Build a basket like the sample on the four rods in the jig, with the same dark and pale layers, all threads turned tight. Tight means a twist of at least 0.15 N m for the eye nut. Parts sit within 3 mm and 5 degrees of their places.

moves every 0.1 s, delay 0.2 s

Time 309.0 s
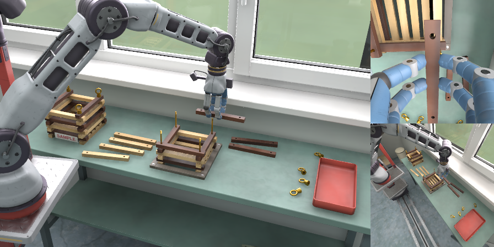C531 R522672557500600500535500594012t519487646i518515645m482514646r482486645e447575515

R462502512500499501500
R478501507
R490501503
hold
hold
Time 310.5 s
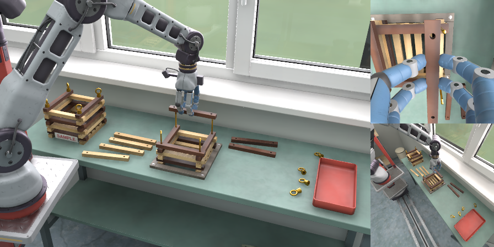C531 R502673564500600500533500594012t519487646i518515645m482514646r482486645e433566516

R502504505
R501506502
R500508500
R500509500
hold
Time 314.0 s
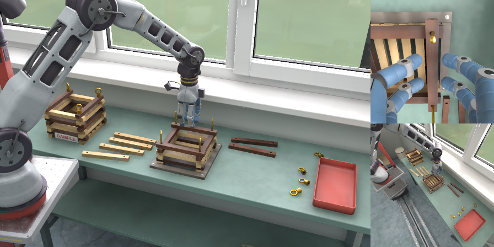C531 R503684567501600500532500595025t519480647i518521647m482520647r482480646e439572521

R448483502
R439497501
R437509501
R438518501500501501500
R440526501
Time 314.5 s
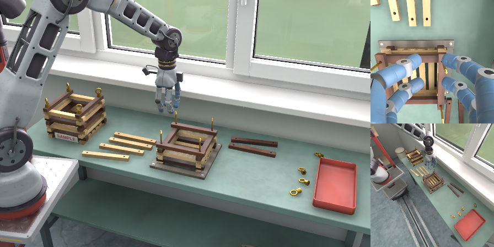C531 R482672568501600500532500595026t519479647i518521647m482521647r482480646e423560516

R442531500
R446535500
R451537501
R463535501
R479529500
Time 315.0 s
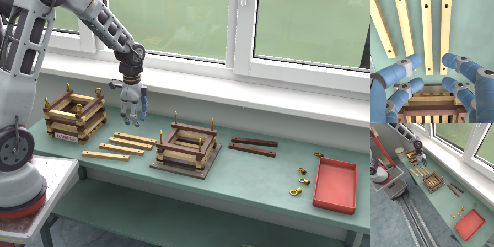C531 R453687569501600500533500594026t519479647i518521647m482521647r482480646e412556518

R493520500
R498510500
hold
hold
hold
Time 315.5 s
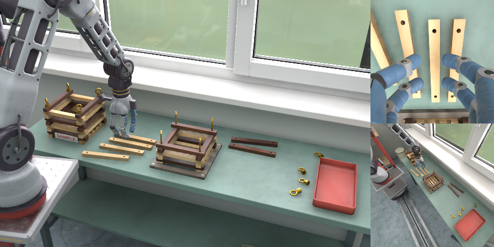C531 R445698569500600500533500594026t519479647i518521647m482521647r482480646e412559524

R501509501
R501518502
R501522502
R500517501
R500514500
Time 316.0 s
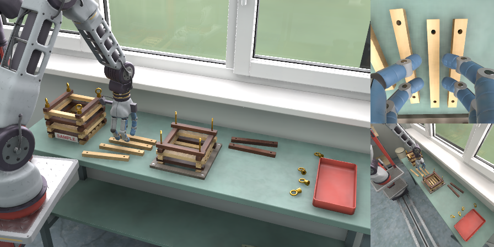C531 R445702569500600500533500594026t519479647i518521647m482521647r482480646e414560526

R499511499
R499508498
R499506497
R500504497
Rr500499500
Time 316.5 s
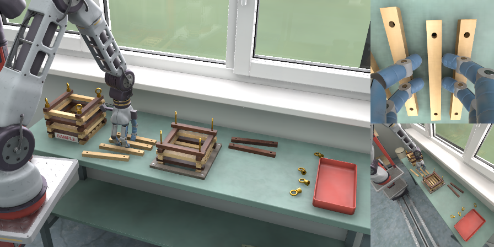C531 R445708569500600500533500594026t519479647i518521647m482521647r482480646e417564530

hold
hold
hold
hold
R499501500
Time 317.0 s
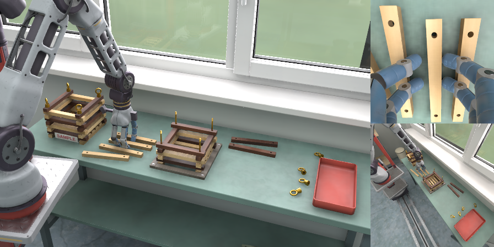C531 R445709568500600500533500594026t519479647i518521647m482521647r482479646e417564531

hold
hold
hold
Rt500504500i500496500m500496500r500503500
Rt500505500i500495500m500495500r500504500
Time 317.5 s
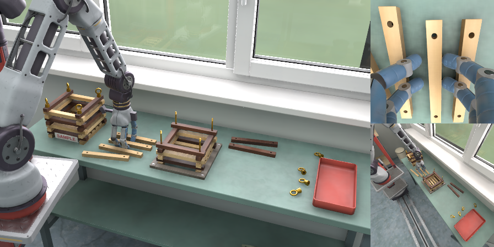C531 R445709568500600500533500594026t519479647i518521647m482521647r482479646e417564531

Rt500505500i500495500m500495500r500505500
Rt500504500i500496500m500496500r500505500
Rt500505498i500493497m500492497r500507498
Rt500514494i500480491m500480491r500518492
Rt500520490i500471485m500471485r500527486
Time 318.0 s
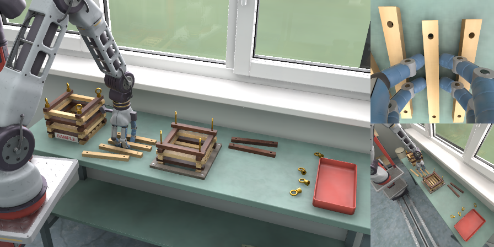C531 R445709568500600500533500594016t519484647i518516647m482516647r482484647e417564531

R500498500t500517492i500475488m500475488r500524488
R500494500i500477489m500477489r500523489
R500487500m500478489
R500475501i500478489r500522489
R501459501m500478490
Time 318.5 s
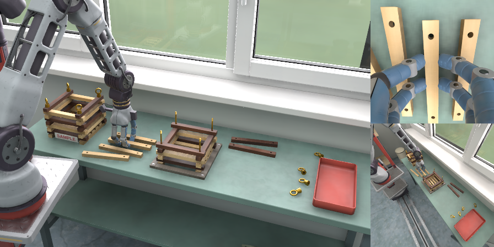C531 R445708568500600500533500594012t519486646i518514646m482514646r482485646e417564530

R505449498500493500500
R513446494500482500500
R522453491500471500500
R528465489499464500500
R532478487499460500500
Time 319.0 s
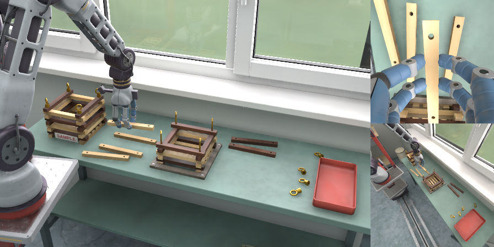C531 R448686567500600501518499598012t519486646i518514646m482514646r482486645e409555518

R533486487500458499500
R533491486500458499500
R532493487500457499500
R532494486500457500500
R532494487500458499500
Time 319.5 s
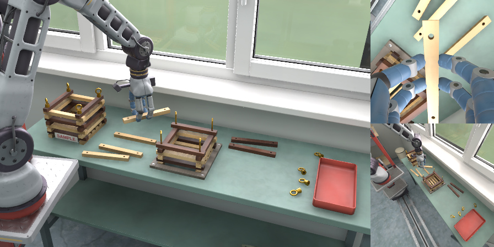C531 R464676560500600500449500586012t519486646i518514646m482514646r482486645e411553510

R529495488500462499500
R523495490500469499500
R515497494499480500500
R507498497499491500500
R502500500500497499500
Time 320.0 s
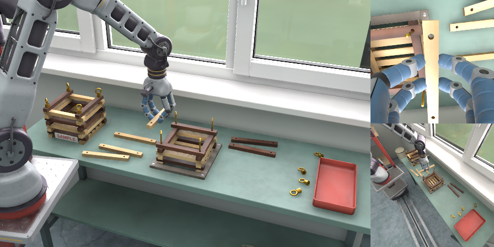C531 R478673554500600501408500539012t519486646i518514646m482514646r482486645e417554508

hold
hold
R507501498
R513502495
R514503495
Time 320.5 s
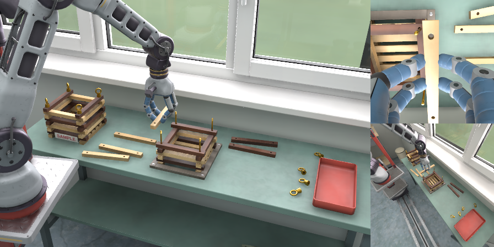C531 R479673554500600500406500534012t519486646i518514646m482514646r482486645e418554508

R510503496500499500500
R505504499
R501506499
R499508500
R500508500
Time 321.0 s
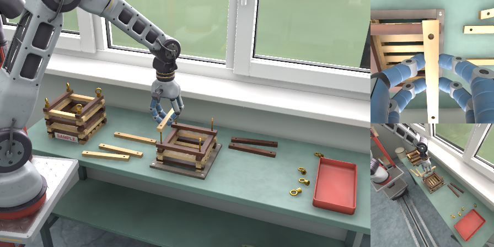C531 R484675552500600500406500533012t519486646i518514646m482514646r482486645e422556508

R500505500
R500502500
hold
hold
R500507500
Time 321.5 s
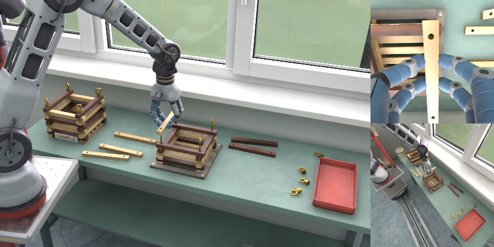C531 R484677552500600500406500533012t519486646i518514646m482514646r482486645e423557509

R500515500
R500522500
R500523500
R500520500
R500514500
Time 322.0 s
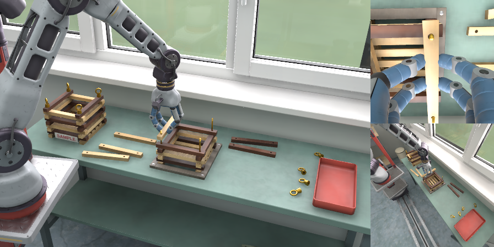C531 R484684552500600500406500533012t519486646i518514646m482514646r482486645e425559511

R500507500
hold
R500501500
Ri500477489m500477489r500523489
hold
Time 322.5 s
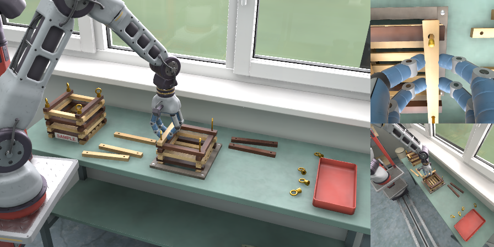C531 R484689552500600500406500533012t519486646i518514645m482514646r482486645e428561513

Rt500509496i500488495m500488495r500512495
Rt500501500i500499500m500499500r500501500
Rt500499500i500501500m500501500r500499500
hold
Rt500499500m500501500r500499500
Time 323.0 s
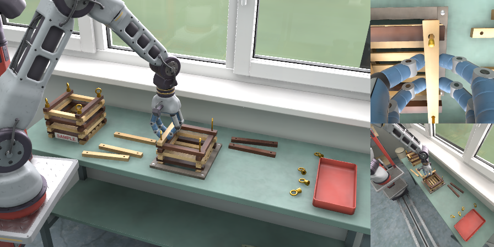C531 R484689552500600500406500533014t519485646i518515646m482515646r482485646e428561513

Ri500501500
Rt500497500i500503500m500503500r500497500
hold
hold
Rt500498500i500502500m500502500
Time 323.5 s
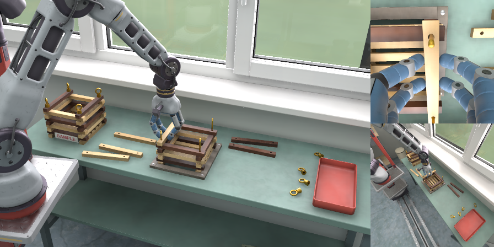C531 R484689552500600500406500533019t519482646i518517646m482517646r482482646e428561513

R500494500m500502500r500499500
R500485500500501500500
R493478506500510500500i500501501r500499501
R480479515500524501500r500499501
R469485523500536501500
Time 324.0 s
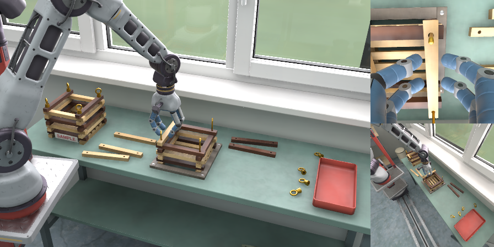C531 R484685552500600501406500535024t519480646i518520646m482520646r482480646e427560512

R464495526499542501500
R464503527499545500500
R464510527500546501500
R465514526501546501500
R465518526501546501500
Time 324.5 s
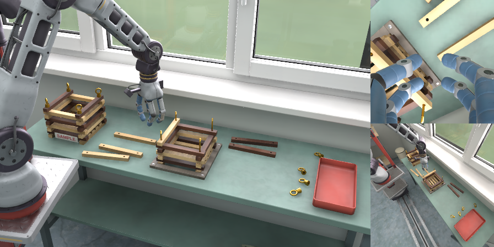C531 R468681564501600499448501585025t519480646i518521647m482520646r482479647e417556514

R466521525500545500500
R467524525500544500500
R474526519500535501500
R485525511501521501500
R494520504501509500500
